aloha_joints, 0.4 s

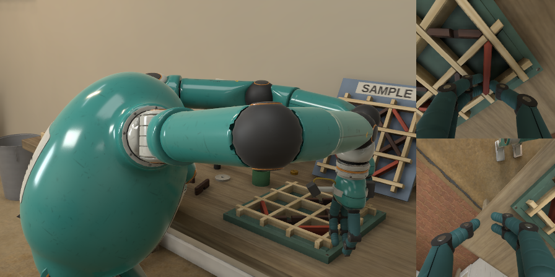R joints 112 100 -87 120 101 -80 -38, 428 -349 873, -1 0 -100, 15 99 0, 19, tips 0 -18 146, 12 17 146, -12 17 147. L joints 121 10 -82 39 -81 88 45, 575 -104 831, -6 0 -100, 99 -16 -6, 8, tips 0 14 145, 12 -12 146, -12 -11 146. Torso joints 379. Base. Camera 16 -1073 1320, 17 94 -28, 98 -18 0
[2.106, 0.176, -1.434, 0.677, -1.408, 1.533, 0.782, 0.06, 0.000, 0.014, 0.145, 0.012, -0.012, 0.146, -0.012, -0.011, 0.146, 1.955, 1.751, -1.513, 2.097, 1.757, -1.388, -0.660, 0.15, 0.000, -0.018, 0.146, 0.012, 0.017, 0.146, -0.012, 0.017, 0.147, 0.379, 0.000, 0.000, 0.000]

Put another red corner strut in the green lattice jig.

[2.111, 0.175, -1.433, 0.674, -1.406, 1.538, 0.781, 0.11, 0.000, 0.016, 0.145, 0.012, -0.015, 0.146, -0.012, -0.014, 0.146, 1.955, 1.752, -1.513, 2.097, 1.757, -1.388, -0.660, 0.15, 0.000, -0.019, 0.146, 0.012, 0.017, 0.147, -0.012, 0.017, 0.146, 0.379, 0.000, 0.000, 0.000]
